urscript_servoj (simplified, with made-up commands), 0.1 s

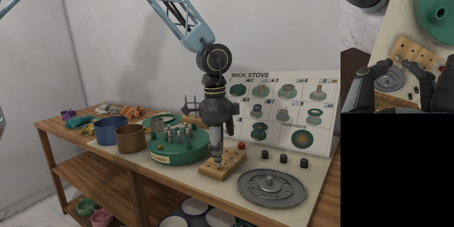R joints 11 47 -9 100 11 35 -66, 712 -206 98, 0 0 -100, 77 64 0, 22, tips 0 -24 176, 30 125 157, 0 21 178, -30 125 157. Torso joints 598. Camera 293 -674 419, 47 83 -28, 84 -52 -12
servoj([0.1960, 0.8117, -0.1504, 1.7405, 0.1944, 0.6068, -1.1597])
rq_move(219)
set_thumb([0.000, -0.024, 0.176])
set_index([0.030, 0.125, 0.157])
set_middle([0.000, 0.021, 0.178])
set_ring([-0.030, 0.125, 0.157])
set_torso([0.598])

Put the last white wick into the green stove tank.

servoj([0.1927, 0.8167, -0.1510, 1.7440, 0.1930, 0.5937, -1.1566])
rq_move(218)
set_middle([0.000, 0.022, 0.178])
